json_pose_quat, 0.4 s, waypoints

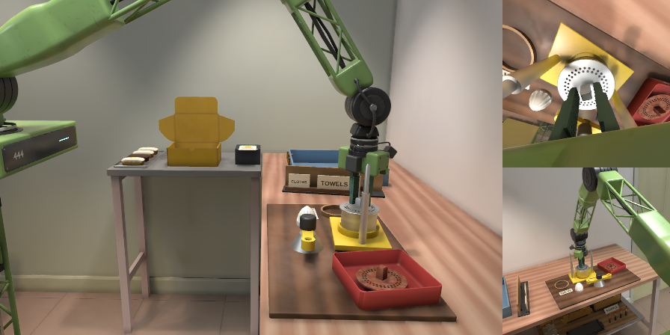R 964 13 915, 0 0 -100, 65 -76 0, 25. Base. Camera 734 -918 1237, -4 97 -24, 100 4 0
{"arm": {"position": [0.964, 0.013, 0.915], "rotation": [0.000, 0.939, 0.345, -0.002], "gripper": 0.025}, "base": [0.000, 0.000, 0.000]}

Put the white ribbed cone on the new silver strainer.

{"arm": {"position": [0.948, 0.018, 0.959], "rotation": [0.000, 0.939, 0.343, -0.002], "gripper": 0.065}}
